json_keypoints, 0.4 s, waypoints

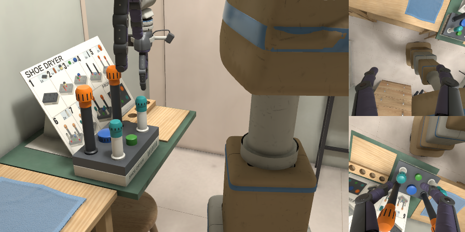R 321 -282 245, 1 1 -100, -7 100 1, 60, tips 0 -39 146, 0 38 146. L 266 222 502, 0 0 -100, 0 -100 0, 126, tips 0 75 146, 0 -74 147. Base. Camera 169 769 666, 5 -89 -45, -100 -6 -1
{"right": {"points": [319.9, -283.1, 365.0, 323.7, -322.1, 244.7, 318.0, -242.3, 245.3], "thumb": [0.0, -38.8, 145.7], "index": [0.0, 37.7, 146.4]}, "left": {"points": [266.3, 222.0, 622.2, 266.1, 149.0, 502.1, 265.9, 295.1, 502.2], "thumb": [0.0, 74.6, 146.0], "index": [0.0, -74.0, 146.6]}, "base": [0.0, 0.0, 0.000]}

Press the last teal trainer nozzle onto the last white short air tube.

{"right": {"points": [296.4, -253.0, 396.8, 295.2, -292.6, 276.7, 297.8, -212.7, 276.9], "thumb": [0.0, -39.0, 145.7], "index": [0.0, 37.6, 146.5]}, "left": {"points": [266.4, 222.7, 621.9, 266.3, 149.7, 501.9, 266.0, 295.8, 502.0]}}
